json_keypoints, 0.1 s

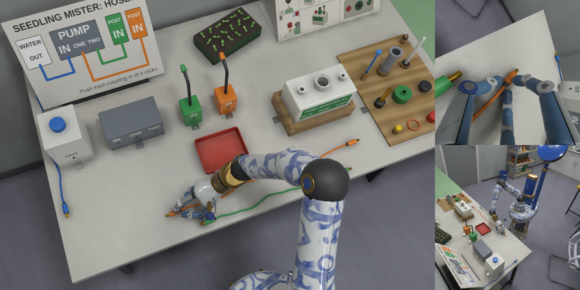R 493 48 20, 17 74 -65, 92 12 38, 21, tips 0 -18 146, 16 9 146, -16 9 146. Base. Camera 175 170 1242, 32 -25 -91, -58 -81 2
{"arm": {"points": [471.9, -41.5, 97.5, 473.9, 45.2, 12.1, 511.4, 50.0, 27.6], "thumb": [0.0, -17.8, 146.5], "index": [16.3, 9.4, 146.2], "middle": [-16.0, 9.3, 146.5]}, "base": [0.0, 0.0, 0.000]}

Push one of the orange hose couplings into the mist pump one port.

{"arm": {"points": [472.0, -41.5, 96.2, 477.8, 45.7, 12.4, 507.8, 49.5, 24.8], "thumb": [0.0, -13.2, 146.3], "index": [12.6, 7.4, 146.1], "middle": [-12.6, 7.6, 146.4]}, "base": [0.0, 0.1, 0.000]}
